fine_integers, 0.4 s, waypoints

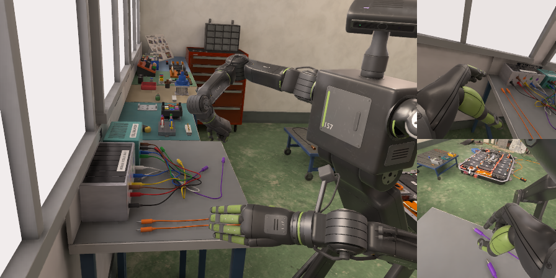R 276 -437 116, -10 -46 -88, -96 27 -3, 13, tips 15 27 124, 15 67 125, 6 43 74, -10 40 66, -22 39 60. L 526 162 191, -2 -85 -53, -96 17 -23, 96, tips 15 12 123, 21 -106 124, 4 -106 125, -13 -107 122, -28 -104 102. Base. Camera 872 685 602, -42 -83 -36, -90 42 6
27566,-43738,11560,16458,-21824,4530,1295,1531,2708,12394,1530,6696,12535,636,4311,7394,-1015,4036,6618,-2160,3890,5971,52610,16169,19084,13804,-18740,10214,9600,1505,1199,12309,2111,-10567,12423,400,-10620,12530,-1256,-10691,12154,-2816,-10436,10223,0,0,0

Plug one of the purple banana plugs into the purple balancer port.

23653,-44253,9113,13823,-23338,3356,1297,1523,2668,12387,1522,6658,12531,626,4325,7340,-1021,4040,6592,-2092,3903,5884,52602,16133,19094,13814,-18748,10203,9600,1503,1195,12310,2112,-10563,12425,400,-10616,12531,-1257,-10692,12153,-2816,-10434,10224,-3,10,-4
